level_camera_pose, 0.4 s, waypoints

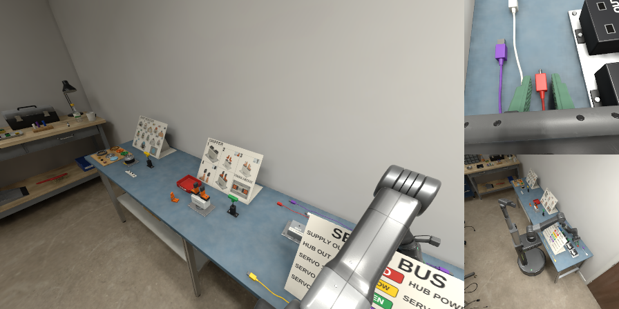R 753 735 359, 55 71 -44, -62 -1 -78, 28. Base. Camera 755, 0 50 87, 100 0 0
R688684340555571456438499422028 B500500500

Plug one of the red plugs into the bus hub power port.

R688684340556571457439499421000
